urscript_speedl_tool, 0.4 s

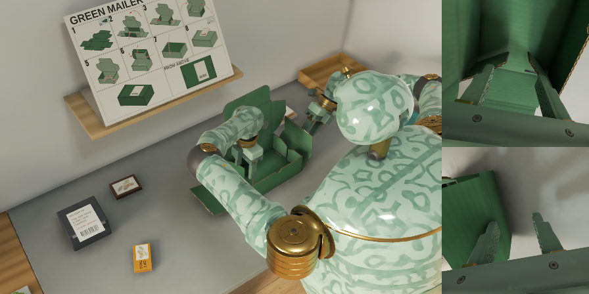R 272 1158 1222, -49 80 -33, 64 59 49, 47. L 57 1141 1059, -2 100 0, 58 1 -81, 59. Base. Camera 1982, -1 70 71, 100 2 0

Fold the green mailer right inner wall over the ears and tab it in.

speedl(in_tool([0.013, -0.105, 0.038, -0.07, 0.20, -0.15]), a=5) # right
rq_move(135) # right
speedl(in_tool([0.000, 0.000, 0.000, 0.00, 0.00, 0.00]), a=5) # left
rq_move(116) # left
set_base([0.000, 0.000, 0.000])
